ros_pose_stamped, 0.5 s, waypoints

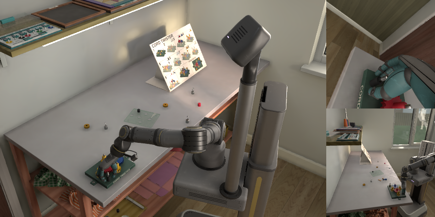R 442 235 35, 1 0 -100, 72 69 1, 28, tips 13 19 105, 20 59 106, 5 60 106. Base. Camera -91 1171 1110, 25 -79 -57, -95 -30 0
pose: {position: {x: 0.4422, y: 0.2348, z: 0.0346}, orientation: {x: 0.392, y: 0.920, z: 0.003, w: 0.003}}
gripper: {position: 0.0280}
thumb: {thumb_x: 0.0126, thumb_y: 0.0189, thumb_z: 0.1051}
index: {index_x: 0.0199, index_y: 0.0593, index_z: 0.1055}
middle: {middle_x: 0.0051, middle_y: 0.0596, middle_z: 0.1058}
base: {forward: 0.0000, left: 0.0000, turn_left: 0.000}

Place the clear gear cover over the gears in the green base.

pose: {position: {x: 0.4440, y: 0.2173, z: 0.0851}, orientation: {x: 0.459, y: 0.889, z: 0.002, w: 0.004}}
thumb: {thumb_x: 0.0126, thumb_y: 0.0191, thumb_z: 0.1041}
index: {index_x: 0.0197, index_y: 0.0594, index_z: 0.1055}
middle: {middle_x: 0.0050, middle_y: 0.0597, middle_z: 0.1058}
base: {forward: 0.0000, left: -0.0001, turn_left: 0.000}
